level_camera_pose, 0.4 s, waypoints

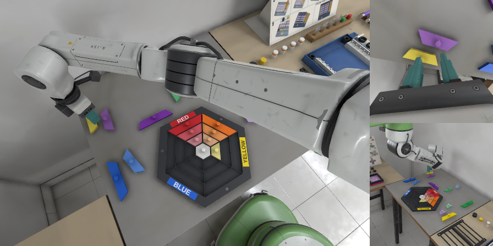R -315 545 269, 1 100 -2, 81 -2 -59, 38. Base. Head -45 66. Camera 608, 0 91 41, 100 0 0
R421636317501600498581498441038 B500500500 E500500

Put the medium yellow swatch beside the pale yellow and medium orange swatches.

R415639319500600500573500431038
